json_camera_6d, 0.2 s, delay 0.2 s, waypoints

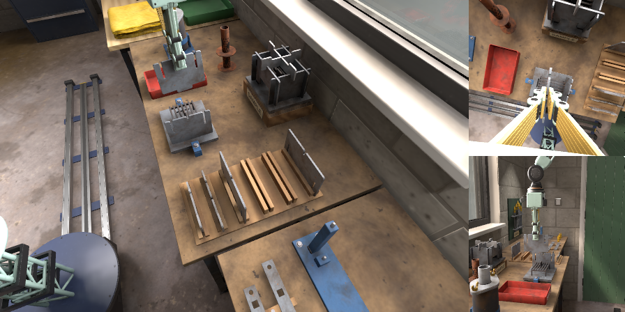R -158 -268 681, 3 59 81, 46 71 -54, 4. Camera 1429, -3 -59 -81
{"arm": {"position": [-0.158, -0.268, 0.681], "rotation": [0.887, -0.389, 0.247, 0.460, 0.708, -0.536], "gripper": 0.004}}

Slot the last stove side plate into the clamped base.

{"arm": {"position": [-0.197, -0.274, 0.724], "rotation": [0.932, -0.307, 0.194, 0.363, 0.749, -0.555], "gripper": 0.000}}
